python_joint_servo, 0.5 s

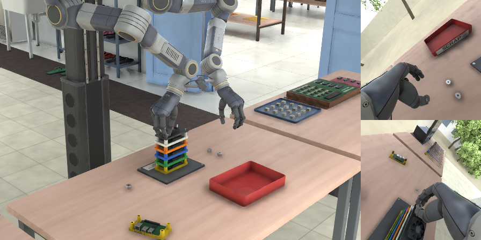R joints -10 88 -128 77 -87 89 -6, 404 -49 961, 0 0 -100, 5 -100 0, 10, tips 15 33 124, 24 57 125, 6 59 125, -10 43 56, -22 42 51. L joints 65 79 -137 105 9 -40 94, 428 268 917, 0 0 -100, -100 -2 0, 48, tips 15 -15 124, 24 -78 125, 7 -78 125, -10 -40 66, -21 -39 59. Torso joints 732. Base. Camera 1619 -1250 1686, -64 67 -37, 72 69 1
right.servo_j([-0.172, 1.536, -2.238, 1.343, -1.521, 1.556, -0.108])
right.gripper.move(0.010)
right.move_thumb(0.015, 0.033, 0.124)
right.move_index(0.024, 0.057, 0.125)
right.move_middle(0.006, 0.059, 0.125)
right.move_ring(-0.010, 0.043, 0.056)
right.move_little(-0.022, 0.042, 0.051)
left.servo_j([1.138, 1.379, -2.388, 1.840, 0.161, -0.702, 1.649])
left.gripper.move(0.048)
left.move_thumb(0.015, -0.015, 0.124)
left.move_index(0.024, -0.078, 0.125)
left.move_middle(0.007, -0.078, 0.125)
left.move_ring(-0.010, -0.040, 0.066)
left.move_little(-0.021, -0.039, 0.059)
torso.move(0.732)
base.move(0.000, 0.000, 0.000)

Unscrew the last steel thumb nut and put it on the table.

right.servo_j([-0.146, 1.485, -2.173, 1.175, -1.348, 1.626, 0.091])
right.gripper.move(0.022)
right.move_thumb(0.015, 0.028, 0.125)
right.move_index(0.024, 0.066, 0.125)
right.move_middle(0.006, 0.065, 0.125)
right.move_ring(-0.010, 0.042, 0.058)
right.move_little(-0.021, 0.041, 0.051)
left.servo_j([1.136, 1.379, -2.388, 1.839, 0.163, -0.702, 1.649])
